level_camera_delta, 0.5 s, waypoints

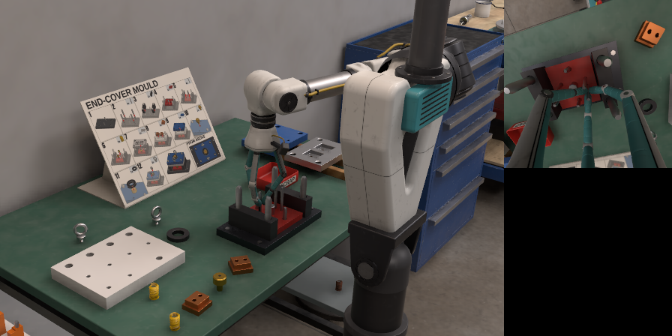R 42 803 1542, 0 100 1, -99 0 -12, 3, tips 0 -7 199, 7 4 199, -8 4 199. Base. Camera 1735, 1 42 91, 100 -3 0

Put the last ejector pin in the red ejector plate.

R500506500500500500497t500508497i488495495m513492494 B500500500
